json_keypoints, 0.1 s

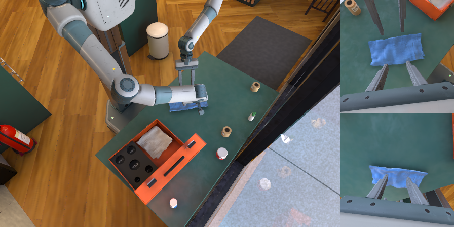R 583 30 82, -28 25 -93, -67 -75 0, 61. L 484 118 82, 27 -25 -93, -67 -74 0, 60. Base. Camera 920 -534 1103, -33 37 -87, 76 65 -1
{"right": {"points": [616.8, 0.7, 193.6, 610.1, 60.4, 82.2, 556.5, 0.4, 82.3]}, "left": {"points": [451.5, 148.4, 193.3, 457.2, 88.3, 82.0, 511.2, 148.0, 81.6]}, "base": [0.0, 0.0, 0.000]}

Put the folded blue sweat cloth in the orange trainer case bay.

{"right": {"points": [620.2, -2.8, 163.6, 610.2, 59.6, 54.0, 557.1, -0.9, 53.9]}, "left": {"points": [469.6, 130.2, 168.6, 478.9, 67.9, 58.8, 532.3, 128.1, 58.7]}}
